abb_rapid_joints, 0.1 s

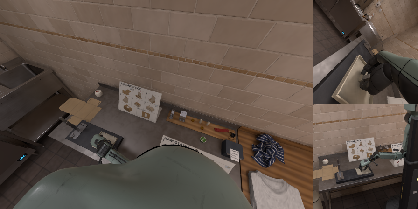R joints -84 -1 101 -10 -52 -12, 165 527 67, 31 16 -93, -6 99 15, 18, tips 18 35 148, 30 73 150, 6 70 149, -13 52 67. Torso joints 791. Base. Head 24 53. Camera 97 30 913, 55 24 -80, 41 -91 0
MoveAbsJ [-84.0,-1.4,101.3,-10.2,-51.6,-11.7], vmax, fine, tool0;
g_MoveTo 17.7;
Set_thumb [18.5,34.6,148.2];
Set_index [30.3,72.9,150.3];
Set_middle [6.2,70.0,149.3];
Set_ring [-13.3,51.7,67.3];
Set_torso [791.0];
Set_base [0.0,0.0,0.0];
Set_head [24.0,53.0];

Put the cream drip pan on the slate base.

MoveAbsJ [-83.9,-1.5,100.3,-10.2,-50.6,-11.6], vmax, fine, tool0;
g_MoveTo 2.6;
Set_thumb [21.1,67.7,136.2];
Set_index [27.4,53.0,142.4];
Set_middle [6.7,54.1,141.5];
Set_ring [-13.3,51.8,67.3];
Set_base [0.1,0.0,0.0];
